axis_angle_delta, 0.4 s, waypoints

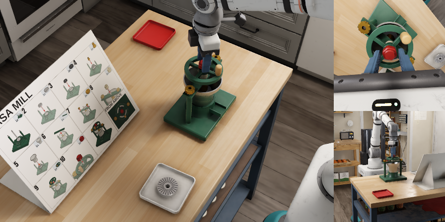R 537 -14 213, 1 0 -100, -68 74 0, 39. Base. Camera 142 834 1116, 33 -55 -77, -86 -52 0

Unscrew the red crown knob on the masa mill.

position: 0.0 0.0 0.0; rotation: 0.01 0.01 -1.00 53.3
